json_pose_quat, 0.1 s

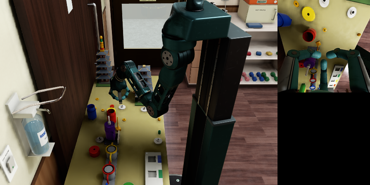R 271 -339 911, -5 3 -100, -80 59 6, 16, tips 0 -17 137, 14 8 136, -14 8 136. Base. Camera 431 860 1808, -18 -80 -57, -97 23 -1
{"arm": {"position": [0.271, -0.339, 0.911], "rotation": [0.015, 0.452, -0.892, -0.026], "gripper": 0.016, "thumb": [0.000, -0.017, 0.137], "index": [0.014, 0.008, 0.136], "middle": [-0.014, 0.008, 0.136]}, "base": [0.000, 0.000, 0.000]}

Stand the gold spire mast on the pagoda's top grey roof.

{"arm": {"position": [0.295, -0.311, 0.889], "rotation": [0.014, 0.471, -0.881, -0.030], "gripper": 0.017, "thumb": [0.000, -0.016, 0.136], "index": [0.014, 0.009, 0.136], "middle": [-0.015, 0.008, 0.136]}}
